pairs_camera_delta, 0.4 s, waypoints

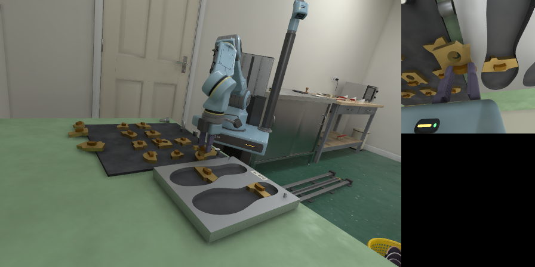R 21 45 725, -17 94 31, 58 34 -74, 26. Camera 336, 17 -94 -31

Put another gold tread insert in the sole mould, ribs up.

position x=+38 y=+36 z=-61 rotation rx=-0.6 ry=+1.0 rz=+0.2 grip=-25
